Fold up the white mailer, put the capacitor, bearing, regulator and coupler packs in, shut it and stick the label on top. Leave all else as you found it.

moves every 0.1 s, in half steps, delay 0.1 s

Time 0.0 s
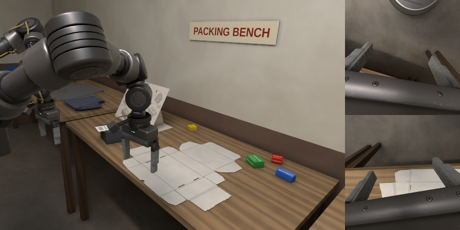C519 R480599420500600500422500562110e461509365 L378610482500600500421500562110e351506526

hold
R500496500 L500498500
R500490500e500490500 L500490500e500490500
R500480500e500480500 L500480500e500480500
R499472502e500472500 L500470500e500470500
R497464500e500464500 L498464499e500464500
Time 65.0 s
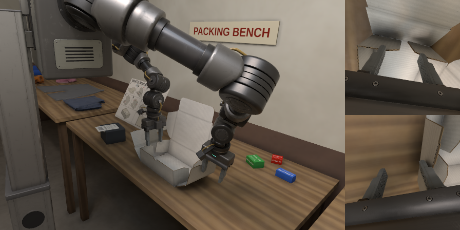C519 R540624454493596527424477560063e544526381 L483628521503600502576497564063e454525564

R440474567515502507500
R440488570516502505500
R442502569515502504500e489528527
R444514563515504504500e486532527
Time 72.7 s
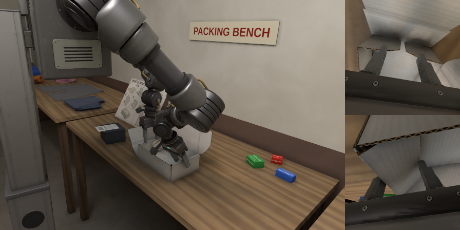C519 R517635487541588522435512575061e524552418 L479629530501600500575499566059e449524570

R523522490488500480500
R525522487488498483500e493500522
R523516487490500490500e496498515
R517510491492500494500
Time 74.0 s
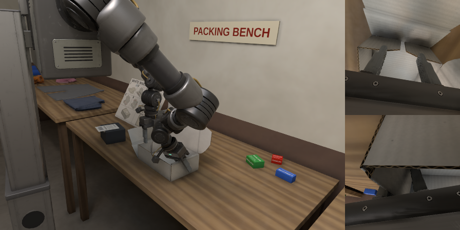C519 R522640484551584516436525573024e523551422 L479629530501600500575499566059e448524570

R506506499495502496500
hold
R506506499
hold
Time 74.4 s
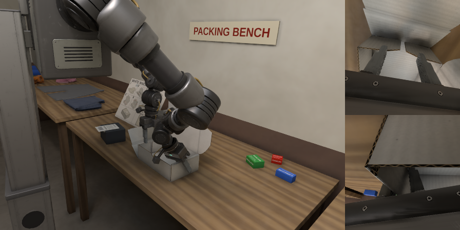C519 R522641484551585516436525573022e523551422 L479629530500600501575499566059e449524570

hold
hold
R506510499495502496510
R508516499
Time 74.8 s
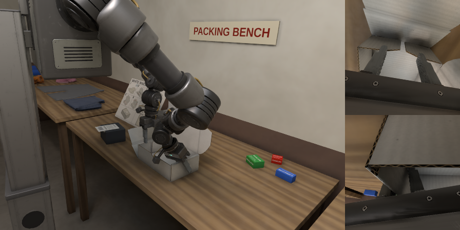C519 R522641484551585516436525573022e523551422 L479629530500600501575499566059e449524570

R508520499
R508526499
R507530498495502496503
R506518502498502496492
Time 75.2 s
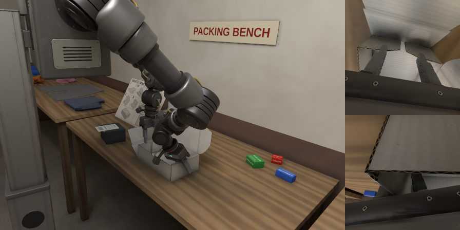C519 R522643483551585515437525573032e523552422 L479629530500600501575499566059e449524570

R506520502
R506522502
hold
R506520502
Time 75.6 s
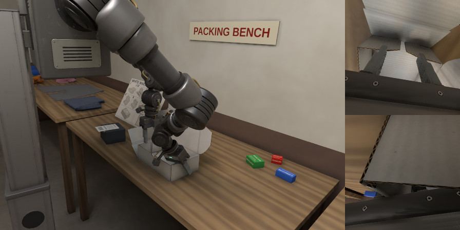C519 R522643483552584514437526573027e522552423 L479629530501600501575499566059e449524570

hold
R506520502500500497500
hold
L498518499497500500505
L497506498496498499500
L495480496492490497500
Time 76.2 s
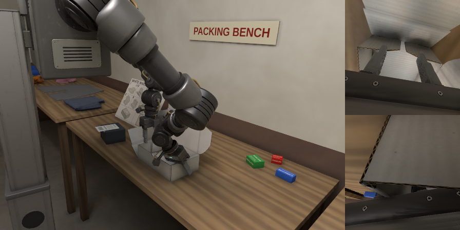C519 R522643483551585514437526573027e522553423 L478628529501600500575500566064e448524571

L492450497489480494500
L487426507487462490500
L474424520486440492500
L463434535486426495500e423466567
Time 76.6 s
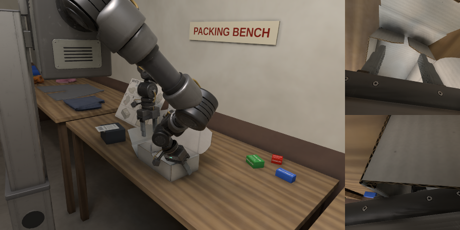C519 R522643483551585514437526573027e522553423 L475618529507600494561501579064e442520577

L459442544486420495500e417468562
L453462554488420496500
L445492571490422500500
L441520586493424502500
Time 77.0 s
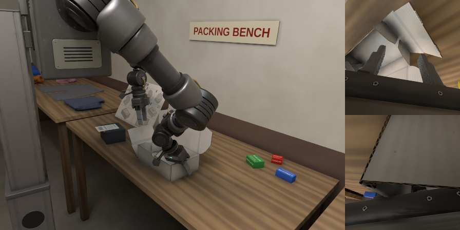C519 R522644483551585514437526573027e522553423 L464607541515598492504508600064e420515592

L439536592495426504500
L448548581493436502500e405508518
L465558559494450501500
L485568532494466501500
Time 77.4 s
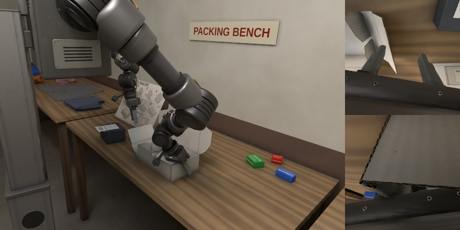C519 R522644483551585514437526573027e522552423 L453616556517598495459512590064e401517596

L504574505494478498500
L521558483494488495500
L532524469493494492500
L543492457491498488500
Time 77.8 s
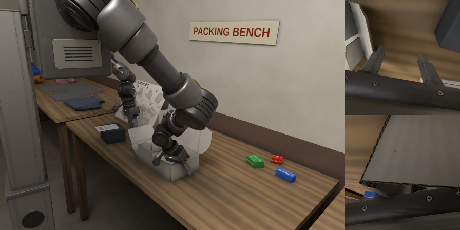C519 R522644483551585514437526573027e522552423 L454627555520598493450516585063e399523594

L554476446490498487500e521504496
R508518503 L559474440491498485500e529508492
L565480432492500484500
L565494432494500485500
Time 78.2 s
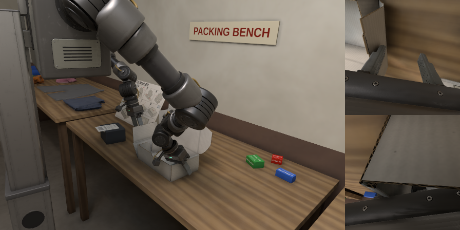C519 R522644483551585514437526573027e522553423 L465621543531594487451528582064e404526592

L563502435493498487500
L558514439494496488500
L552522446494494488500e529538469
L546528454497490488500
